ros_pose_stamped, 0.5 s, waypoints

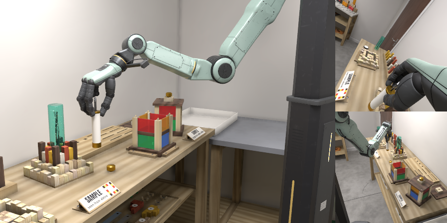R 291 685 218, 2 16 -99, 8 98 16, 21, tips 20 36 149, 31 75 150, 8 76 150, -13 51 68. Base. Camera -707 1273 467, 73 -65 -21, -67 -74 1
pose: {position: {x: 0.2909, y: 0.6850, z: 0.2178}, orientation: {x: 0.039, y: 0.996, z: 0.080, w: 0.006}}
gripper: {position: 0.0207}
thumb: {thumb_x: 0.0195, thumb_y: 0.0359, thumb_z: 0.1486}
index: {index_x: 0.0313, index_y: 0.0748, index_z: 0.1498}
middle: {middle_x: 0.0080, middle_y: 0.0765, middle_z: 0.1498}
ring: {ring_x: -0.0134, ring_y: 0.0510, ring_z: 0.0676}
base: {forward: 0.0000, left: 0.0000, turn_left: 0.000}

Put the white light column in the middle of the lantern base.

pose: {position: {x: 0.3580, y: 0.5011, z: 0.2616}, orientation: {x: -0.018, y: 0.997, z: 0.079, w: 0.001}}
gripper: {position: 0.0058}
thumb: {thumb_x: 0.0204, thumb_y: 0.0486, thumb_z: 0.1454}
index: {index_x: 0.0301, index_y: 0.0681, index_z: 0.1479}
middle: {middle_x: 0.0076, middle_y: 0.0706, middle_z: 0.1480}
ring: {ring_x: -0.0133, ring_y: 0.0508, ring_z: 0.0680}
